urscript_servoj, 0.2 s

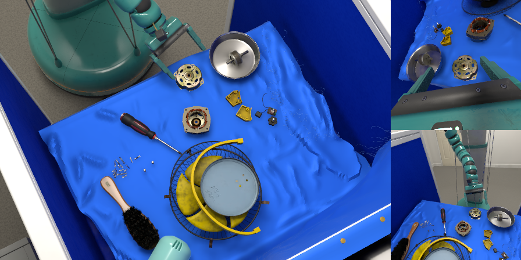R joints -30 1 -10 20 -36 -10 -149, 560 144 76, 75 30 -59, 27 -95 -14, 110. Torso joints 860. Camera 1124 -160 1638, -23 14 -96, 46 89 2
servoj([-0.5176, 0.0111, -0.1674, 0.3549, -0.6299, -0.1832, -2.6073])
rq_move(0)
set_torso([0.860])

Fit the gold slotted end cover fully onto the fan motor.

servoj([-0.5992, 0.0084, -0.1057, 0.3587, -0.6005, -0.1896, -2.6170])
